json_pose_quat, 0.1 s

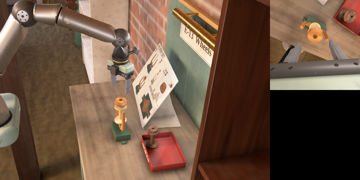R 598 -112 262, 1 0 -100, 54 -84 0, 70. Camera 349 -1200 957, 23 81 -54, 97 -26 3
{"arm": {"position": [0.598, -0.112, 0.262], "rotation": [0.001, 0.960, 0.280, 0.003], "gripper": 0.070}}

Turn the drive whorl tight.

{"arm": {"position": [0.598, -0.112, 0.285], "rotation": [0.000, 0.960, 0.280, 0.001]}}
